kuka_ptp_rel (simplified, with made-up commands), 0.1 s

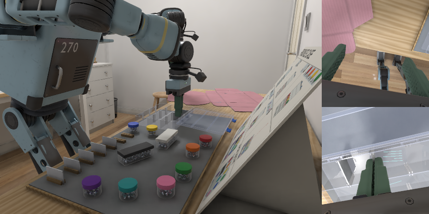R joints 112 13 -111 77 -86 69 -107, 539 -57 42, 0 0 -100, -16 -99 0, 1. L joints 118 46 -96 112 90 -85 57, 472 205 170, 6 -1 -100, -15 -99 0, 90. Torso joints 439. Base. Camera 698 -790 265, -28 92 -26, 96 29 0

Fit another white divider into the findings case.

R: GRIP(15.1)
